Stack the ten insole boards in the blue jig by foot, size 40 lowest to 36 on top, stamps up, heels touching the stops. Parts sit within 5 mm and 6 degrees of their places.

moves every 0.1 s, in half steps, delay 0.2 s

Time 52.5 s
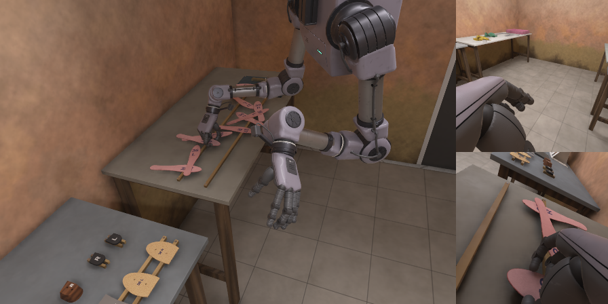C536 R466702551513599496435506424019t515522608i523569610m505544569r489541562l473538556e553645570 L507643390445579473462505592096t515512623i526395624m505394625r484394622l460398603e592645449

R498438511496510502500
R498448522493520503500
R498460531490530505500
R495468539489536507500
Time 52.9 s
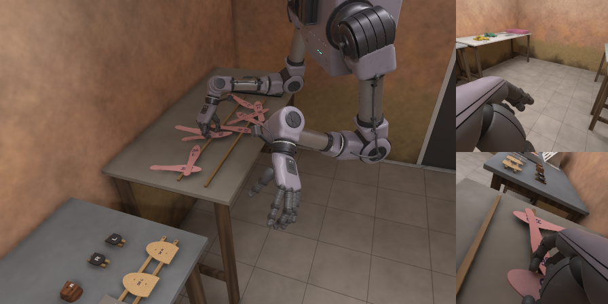C536 R465690553511599493429503429019t515522609i523568610m505543569r488541560l473539555e556644576 L507643390445579473462505592096t515512623i526395624m505394625r484394622l460398603e592645449

R496472542489538510500
R495474539489538510500
R498474538491538511500
R498472538490538513500
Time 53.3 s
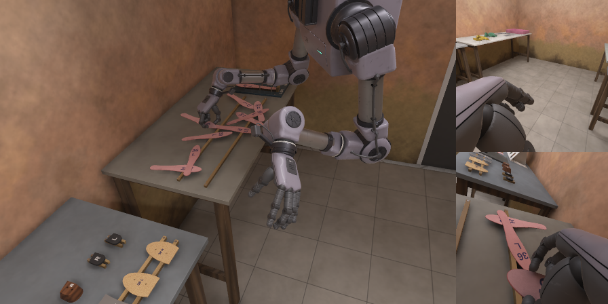C536 R464684560503599484415495448019t515522609i523568610m505543568r488541560l473539555e562641586 L507643390445579473462505592096t515512623i526395624m505394625r484394622l460398603e592645449

R498472538492538514500
R496474537493536512500
R496474537495538513500
R496474537496538514500
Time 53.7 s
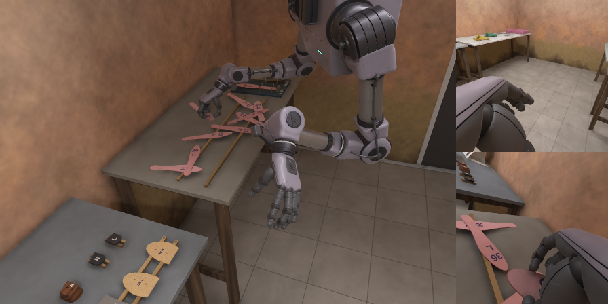C536 R463678568490597479405484473019t515522609i523568610m505543568r488541560l473539555e570636595 L507643390445579473462505592096t515512623i526395624m505394625r484394622l460398603e592645449

R499474537496538514500
R497474536496538514500
R496474537498538515500
R496474535498538515500
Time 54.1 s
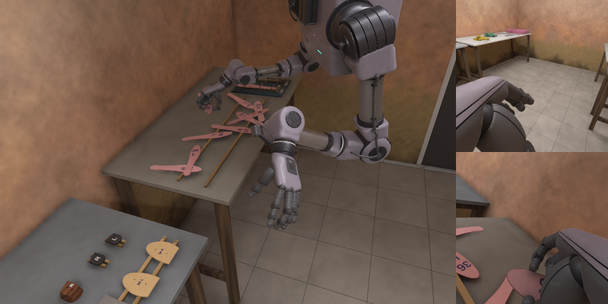C536 R462673576475595480403475500019t515522609i523568610m505543568r488541560l473539555e577633597 L507643390445579473462505592096t515512623i526395624m505394625r484394622l460398603e592645449

R496474535498538515500
R497474536500538516500
R497474536502540515500
R496474535503540514500
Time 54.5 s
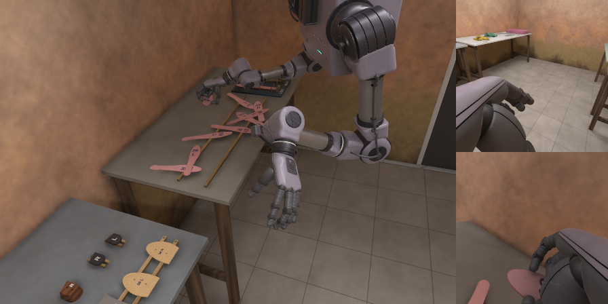C536 R460667584461591487410465527019t515522609i523568610m505543568r488541560l473539555e582633596 L507643390445579473462505592096t515512623i526395624m505394625r484394622l460398603e592645449

R494474534503538514500
R494474534505538515500
R496474535505538515500
R495474532506538513500
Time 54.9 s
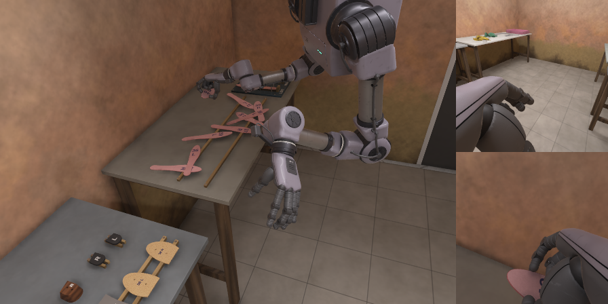C536 R459660593449586504427454551019t515522609i523568610m505543568r488541560l473539555e582635591 L507643390445579473462505592096t515512623i526395624m505394625r484394622l460398603e592645449

R495474532506538513500
R495476527507532511500
R495484520507524509500
R496490514504516505500
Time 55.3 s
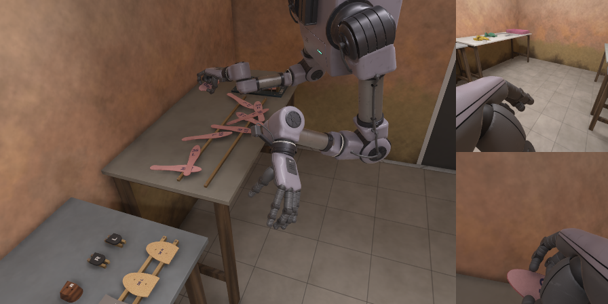C536 R458655599445581519445447565019t515522609i523568610m505543568r488541560l473539555e579638586 L507643390445579473462506592096t515512623i526395624m505394625r484394622l460398603e592645449

R499496506
hold
hold
hold
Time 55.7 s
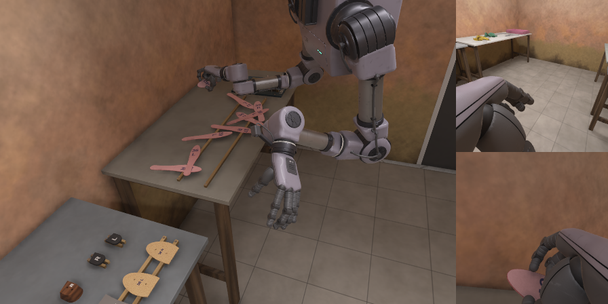C536 R457653602444579526453444568019t515522609i523568610m505543568r488541560l473539555e576640583 L507643390445579473462505592096t515512623i526395624m505394625r484394622l460398603e592645449

B501497496
B505491486
B510482472
Rt502504498 B514473458
B518465445
